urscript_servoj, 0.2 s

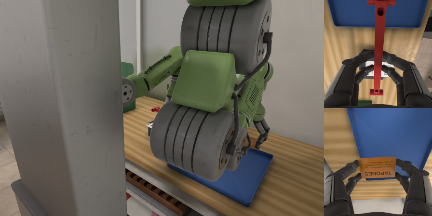R joints -5 -31 80 72 60 -148 -23, 459 -167 149, 13 0 -99, 4 100 0, 79, tips 18 -49 147, 18 46 147, -18 47 147, -18 -48 147. L joints -7 -29 94 48 61 -149 68, 460 149 150, 0 0 -100, -100 -1 0, 13, tips 19 15 146, 18 -14 146, -18 -15 146, -18 15 146. Torso joints 736. Base. Camera -249 -336 508, 73 58 -36, 63 -78 3
servoj([-0.0903, -0.5410, 1.3966, 1.2484, 1.0428, -2.5905, -0.3933]) # right
rq_move(95) # right
set_thumb([0.018, -0.049, 0.147]) # right
set_index([0.018, 0.046, 0.147]) # right
set_middle([-0.018, 0.047, 0.147]) # right
set_ring([-0.018, -0.048, 0.147]) # right
servoj([-0.1273, -0.5023, 1.6349, 0.8399, 1.0597, -2.5961, 1.1932]) # left
rq_move(228) # left
set_thumb([0.019, 0.015, 0.146]) # left
set_index([0.018, -0.014, 0.146]) # left
set_middle([-0.018, -0.015, 0.146]) # left
set_ring([-0.018, 0.015, 0.146]) # left
set_torso([0.736])
set_base([0.000, 0.000, 0.0000])

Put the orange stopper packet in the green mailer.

servoj([-0.0765, -0.5385, 1.3894, 1.2612, 1.0517, -2.5961, -0.4406]) # right
rq_move(125) # right
set_thumb([0.018, -0.039, 0.147]) # right
set_index([0.018, 0.033, 0.146]) # right
set_middle([-0.018, 0.034, 0.146]) # right
set_ring([-0.018, -0.033, 0.146]) # right
servoj([-0.1362, -0.4955, 1.6317, 0.8342, 1.0565, -2.5891, 1.1972]) # left
rq_move(255) # left
set_thumb([0.019, 0.008, 0.143]) # left
set_index([0.018, -0.002, 0.142]) # left
set_middle([-0.018, -0.003, 0.142]) # left
set_ring([-0.018, 0.002, 0.141]) # left
